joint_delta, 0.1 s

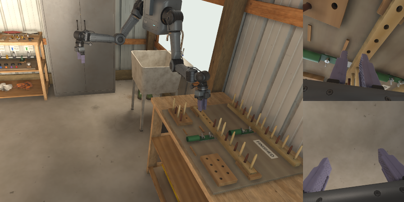R joints 33 -2 14 70 -38 -105 26, 595 -266 170, 0 0 -100, 0 100 0, 94. L joints 1 16 71 90 36 -90 -21, 129 758 140, 2 26 -97, -100 6 0, 26. Torso joints 607. Base. Camera 1108 1557 870, -50 -70 -50, -84 54 9

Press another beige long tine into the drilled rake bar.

L443452422600541454553500 B500500500
